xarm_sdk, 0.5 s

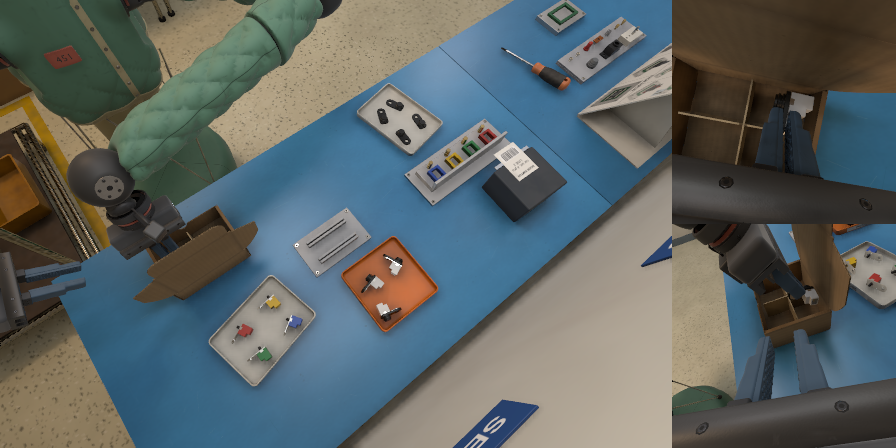R 727 -215 1053, 15 85 -50, 99 -17 0, 20. L 775 -76 988, 45 -1 -89, -2 -100 0, 5. Base. Camera 1102 28 1692, -27 24 -93, 61 79 3
right.set_servo_cartesian([726.9, -215.3, 1052.8, 179.5, -60.1, 80.6])
right.set_gripper_position(157)
left.set_servo_cartesian([774.7, -76.1, 988.2, 179.9, -26.7, -1.1])
left.set_gripper_position(35)
base.move(0.0, 0.0, 0.0)

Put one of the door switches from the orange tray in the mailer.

right.set_servo_cartesian([726.8, -214.8, 1052.9, 179.6, -60.1, 80.6])
left.set_servo_cartesian([784.4, -75.4, 935.7, 179.8, -26.2, -1.1])
left.set_gripper_position(2)
base.move(0.0, -0.2, 0.0)
